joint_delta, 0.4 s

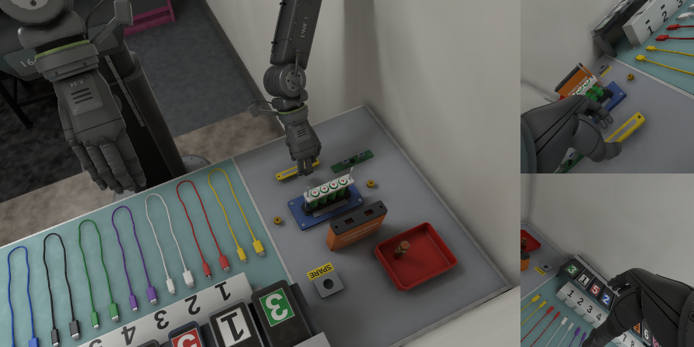R joints 137 5 -113 101 -84 67 -87, 468 74 379, 0 0 -100, 100 0 0, 81, tips 13 -10 103, 18 89 104, 3 90 105, -11 90 102, -24 88 86. L joints 39 88 -82 120 18 -34 74, 389 372 37, 0 0 -100, -100 0 0, 30, tips 13 -18 104, 20 -61 105, 5 -60 105, -8 -34 56, -18 -33 50. Torso joints 783. Base. Camera 805 147 774, -50 16 -85, 39 92 -6

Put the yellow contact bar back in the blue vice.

R500500500501500500500500 L483476494472461510528488t500493500i500506500m500507500r500500500l500500500 B500500500
